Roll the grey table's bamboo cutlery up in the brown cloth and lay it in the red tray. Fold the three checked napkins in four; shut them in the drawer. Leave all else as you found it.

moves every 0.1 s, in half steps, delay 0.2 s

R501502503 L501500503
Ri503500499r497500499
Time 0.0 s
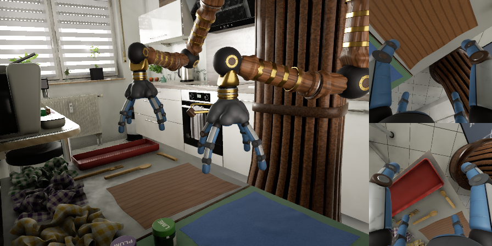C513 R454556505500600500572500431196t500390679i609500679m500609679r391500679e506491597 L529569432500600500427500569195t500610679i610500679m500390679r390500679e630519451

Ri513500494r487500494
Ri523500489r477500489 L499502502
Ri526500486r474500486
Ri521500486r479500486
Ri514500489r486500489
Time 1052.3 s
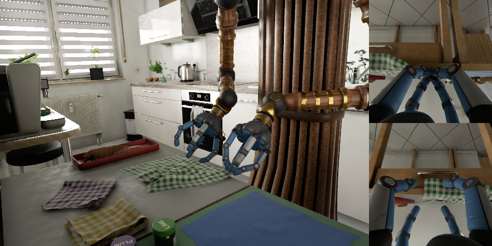C513 R500583486438564455505446416096t500442679i558500679m500558679r442500679e559519621 L533581436438564455578555471005t500514676i510502675m499489676r489500675e678521452

R498508500
R498508502
R498508502
R498506500
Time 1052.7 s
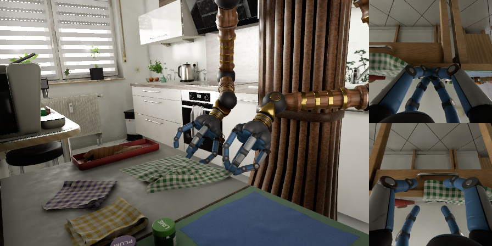C513 R499584486438564455505446416096t500442679i558500679m500558679r442500679e559519621 L532581436438564455578555471005t500514676i510502675m499489676r489500675e678521452

R498506500
R496506499
R496506499
R496506499
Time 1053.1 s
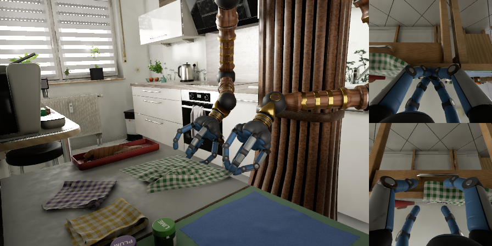C513 R499585485438564455505446416096t500442679i558500679m500558679r442500679e559519620 L532581436438564455578555471005t500514676i510502675m499489676r489500675e678521452

R496506499
R496506499
R496506499
R494506499
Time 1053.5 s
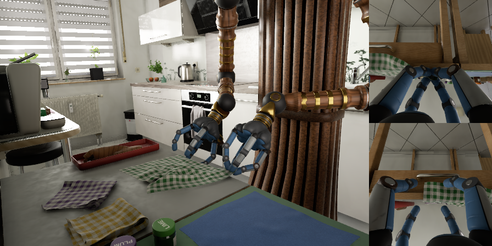C513 R497586485438564455505446416096t500442679i558500679m500558679r442500679e559520619 L533581436438564455578555471005t500514676i510502675m499489676r489500675e678521452

R494504499
R494504499
R494504499
R495504497
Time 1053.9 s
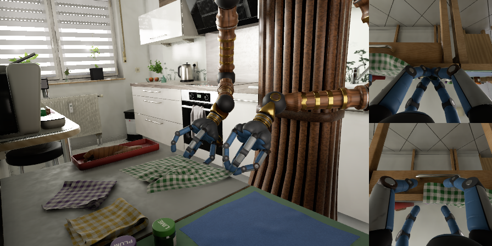C513 R496587484438564455505446416096t500442679i558500679m500558679r442500679e559521618 L532581436438564455578555471005t500514676i510502675m499489676r489500675e678521452

R495504497
hold
hold
hold
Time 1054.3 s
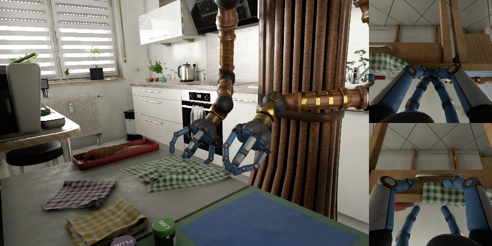C513 R495588483438564455505446416096t500442679i558500679m500558679r442500679e558521617 L533581436438564455578555471005t500514676i510502675m499489676r489500675e678521452

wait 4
R501504504
R501506504
R502508502
R500508502
R500508502
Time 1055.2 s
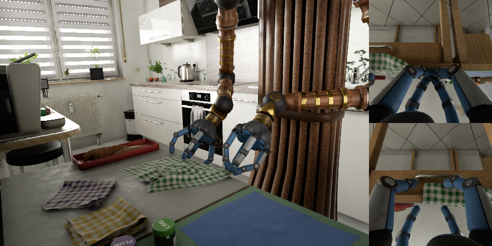C513 R495588483438564455505446416096t500442679i558500679m500558679r442500679e559521617 L533581436438564455578555471005t500514676i510502675m499489676r489500675e678521452

R502506502
R502506502
R500508502
R500508502
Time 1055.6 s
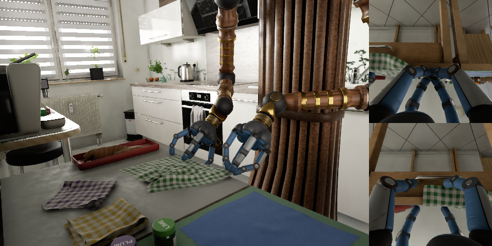C513 R495590483438564455505446416096t500442679i558500679m500558679r442500679e559522616 L532581436438564455578555471005t500514676i510502675m499489676r489500675e678521452

R502502502
Rr501499499
hold
hold
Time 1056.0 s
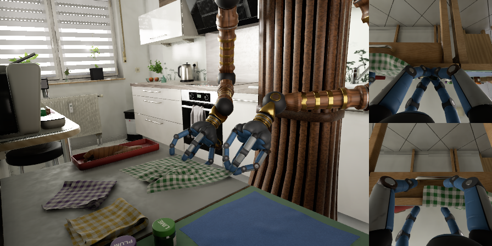C513 R495590483438564454506446416096t500442679i558500679m499558679r442501679e559522616 L533581436438564455578555471005t500514676i510502675m499489676r489500675e678521452

Rm501499500
Rm501499499
Rr501499500
Rm502499499
R500504502
R496504501
R492504498
R491504496m501499501
R491504494r501499501
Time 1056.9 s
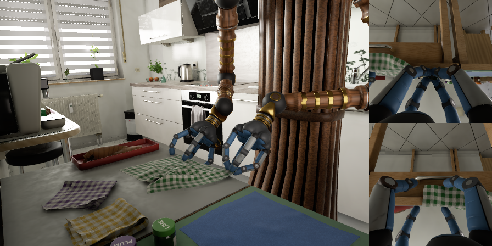C513 R494590482438564454506446416096t500442679i558500679m500558678r442500678e559522616 L533581436438564455578555471005t500514676i510502675m499489676r489500675e678521452

R489504494
R489504494
R491504496
R491504496
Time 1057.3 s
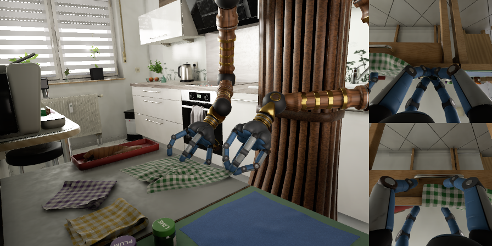C513 R492590480438564454506446416096t500442679i558500679m500558679r442500679e558523614 L533581436438564455578555471005t500514676i510502675m499489676r489500675e678521452

R492504498
Rm501498500
R498504502r501499499
hold
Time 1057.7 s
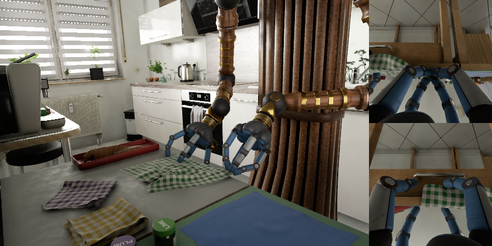C513 R491590479438564454506446416096t500442679i558500679m500558679r442500679e558523613 L533581436438564455578555471005t500514676i510502675m499489676r489500675e678521452

hold
Rt500499500i501500500m500499500r500499500
R498504500t500497500i503500500m500502500r497499500
R495504497
R491502496m501502500r497499500
R491500496r498499500
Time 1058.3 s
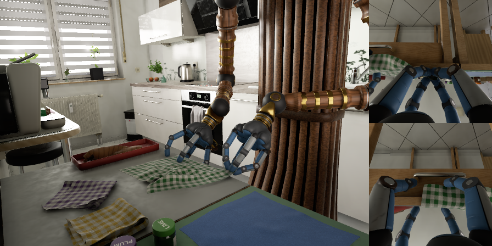C513 R490590479438564454506446416099t500440679i559500679m500559679r441500679e558524613 L533581436438564455578555471005t500514676i510502675m499489676r489500675e678521452

R491500496m500501500r499500500
R491500496r500501500
R491502496
R493502496
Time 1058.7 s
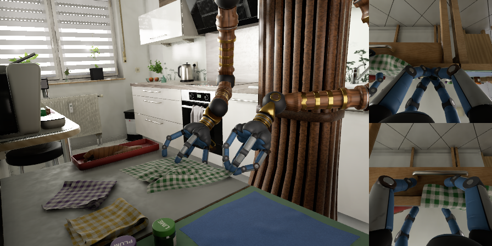C513 R488590477438564455505446416101t500439679i560500679m500560679r439499679e557525610 L532581436438564455578555471005t500514676i510502675m499489676r489500675e678521452

R493500496
R493500496
R494500499
hold
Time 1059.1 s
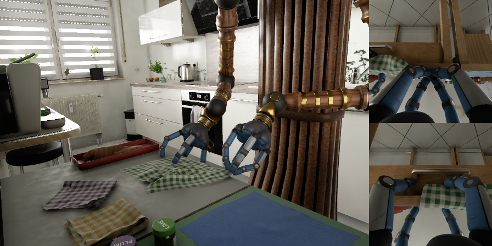C513 R486590476438564455505446416102t500439679i560500679m500561679r439500679e557525609 L532581436438564455578555471005t500514676i510502675m499489676r489500675e678521452

R500502502
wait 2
R503500505
R509500508
R512500511
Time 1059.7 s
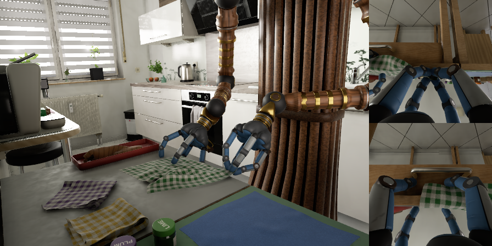C513 R485590476438564455505446416102t500439679i560500679m500561679r439500679e556526608 L533581436438564455578555471005t500514676i510502675m499489676r489500675e678521452

R516500514
R521498517
R523498519
R523498519498498500500
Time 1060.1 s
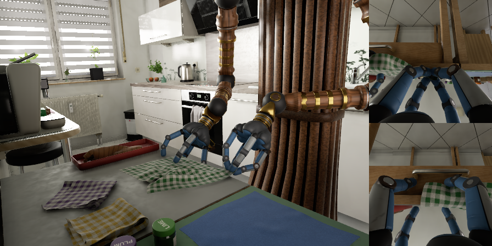C513 R488589477438564455505446416102t500439679i560500679m500561679r439500679e557525610 L532581436438564455578555471005t500514676i510502675m499489676r489500675e678521452

R523498517e494496507
R524500520500500500500e494496507
R526498520t500503500i497500500m500497500r502500500
R526498522t500508500i491500500m500491500r508500500
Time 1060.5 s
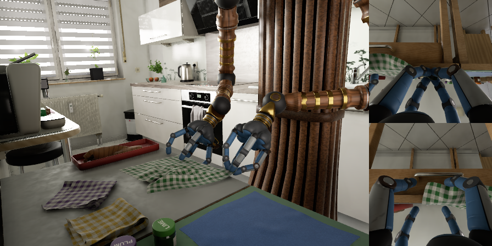C513 R493588481439564454506445416102t500439679i560500679m500561679r439500679e558522615 L533581436438564455578555471005t500514676i510502675m499489676r489500675e678521452

R526498522t500512500i488500500m500488500r512500500
R521498517t500512500i487500500m500487500r512500500
R516496512t500512500i487500500m500487500r512500500
R509490506502500498500t500512500i487500500m500487500r511500500
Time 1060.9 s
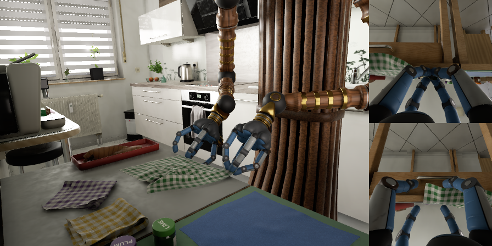C513 R499587486439564454506446416082t500449679i551500679m500551679r448500679e560519620 L533581436438564455578555471005t500514676i510502675m499489676r489500675e678521452

R506484501503500495500t500512500i487500500m500487500r512500500
R504476501504500493500t500512500i487500500m500487500r512500500
R502470500505500495500t500512500i487500499m500487499r512500500
R502468500505500495500t500505500i493500499m500493499r512500500
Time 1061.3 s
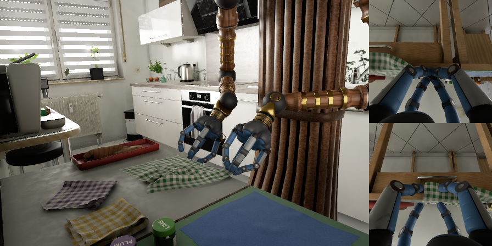C513 R501585487440566455505447416055t500463679i537500679m500538679r460500679e560519621 L533581436438564455578555471005t500514676i510502675m499489676r489500675e678521452

R500468500503500495500t500505500i495500500m500495500r505500500
R498474502506500493500t500501500i499500500m500499500
R496480501506500491500t500505499i494500498m500494498r504500498
R491484494506500491500t500501500i499500500m500499500r503500500
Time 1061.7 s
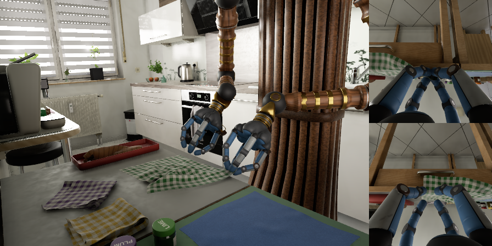C513 R502578486443570457503449414034t500473679i526500679m500527679r473500679e559519621 L532581436438564455578555471005t500514676i510502675m499489676r489500675e678521452

R486486489508500490500
R481486484508500490500m500501501
R477488481508500490500
R476490480509502488500
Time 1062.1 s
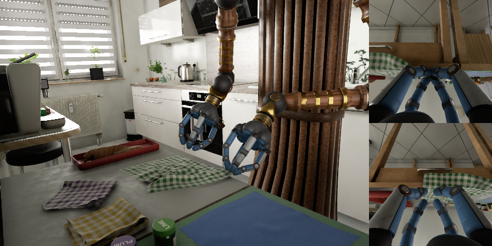C513 R499573484450577462499455411029t500476679i524500679m500524679r475500679e557523614 L533581436438564454578555471005t500514676i510502675m499489676r489500675e678521452

R477494481509502488500
R477502483508500491500e484526433
R477508485506500493500e484524439
R479512485504500493500e490522441
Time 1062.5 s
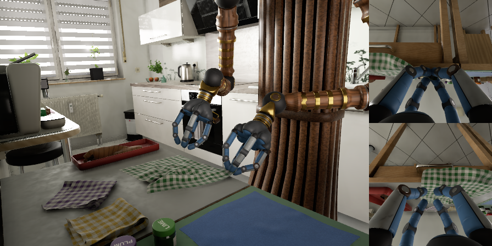C513 R495572480456583467495461408030t500475679i524500679m500525679r475500679e556527605 L532581436438564455578555471005t500514676i510502675m499489676r489500675e678521452

R480516488506500493500e492518443
R489518494505500495500
R496518499503500497500
R500516502500500498500
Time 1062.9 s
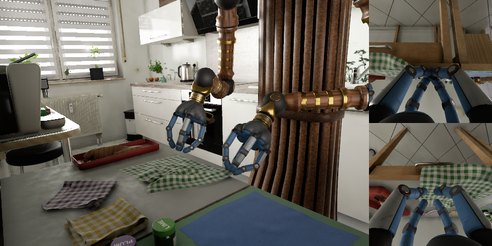C513 R490574476461587470493465407030t500475679i524500679m500525679r475500679e553530596 L532581436438564455578555471005t500514676i510502675m499489676r489500675e678521452

R500512502
hold
hold
R502502502
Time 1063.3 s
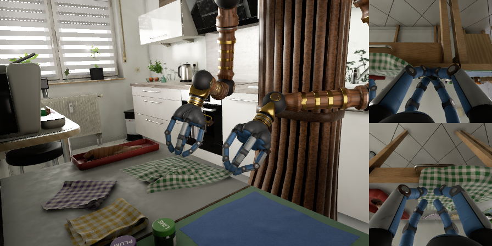C513 R489577476462588472492467406030t500475679i524500679m500525679r475500679e553531594 L533581436438564455578555471005t500514676i510502675m499489676r489500675e678521452

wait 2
R499508504
R500512502
R498510502
R498506502
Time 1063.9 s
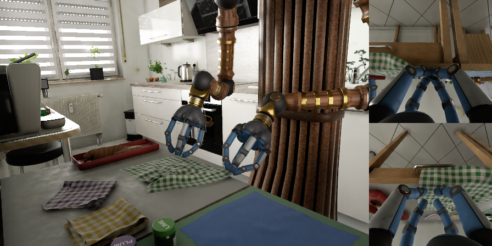C513 R489578476462588472492467406030t500475679i524500679m500525679r475500679e553531594 L533581436438564455578555471005t500514676i510502675m499489676r489500675e678521452

R500506502
R500506500
R500506500
Rt500498501
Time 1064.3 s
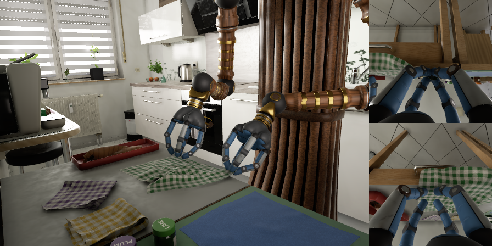C513 R489579476462588472492467406029t500476678i524500679m500525679r475500679e553531594 L533581436438564455578555471005t500514676i510502675m499489676r489500675e678521452

R500506502
R498506502
R494506499t500497501
R493506496
